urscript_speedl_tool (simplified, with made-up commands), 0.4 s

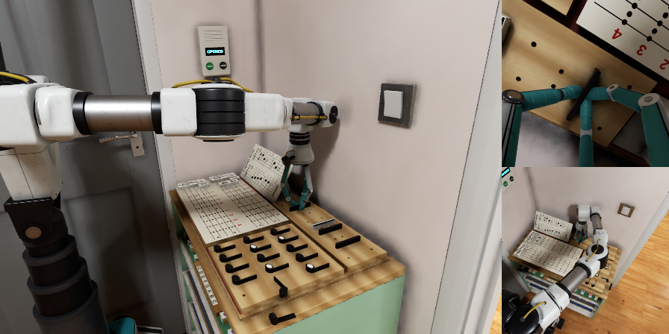R 129 435 833, 0 100 0, -41 0 91, 4, tips 0 -11 200, 5 5 199, -6 5 198. Base. Camera 1249, -2 34 94, 100 5 0

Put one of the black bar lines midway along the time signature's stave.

speedl(in_tool([0.001, -0.001, -0.022, 0.00, 0.00, 0.00]), a=5)
rq_move(232)
set_thumb([0.000, 0.020, -0.011])
set_index([-0.022, -0.015, -0.013])
set_middle([0.020, -0.013, -0.011])
set_base([0.000, 0.000, 0.000])
